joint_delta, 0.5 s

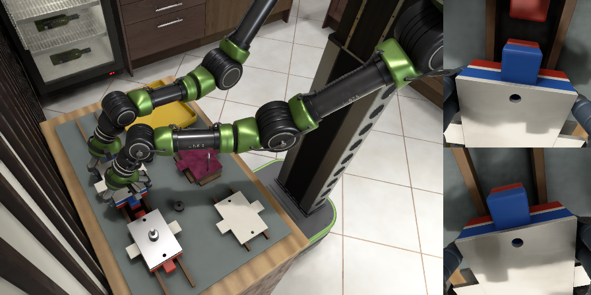R joints -5 30 70 -3 -62 -167, 707 -162 897, -4 9 -100, -99 10 5, 90, tips 0 -53 145, 12 53 147, -12 55 147. L joints -25 42 50 -16 -57 -145, 706 -62 896, -4 -9 -100, 100 5 -4, 90, tips 0 53 145, 12 -53 147, -12 -54 147. Torso joints 667. Base. Camera 784 466 1783, -37 -48 -80, -84 54 6

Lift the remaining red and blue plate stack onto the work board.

R499497499497508501499t500499500i500501500m500501500 L500500495499506502499t500501500i500499500m500499500 B500500500
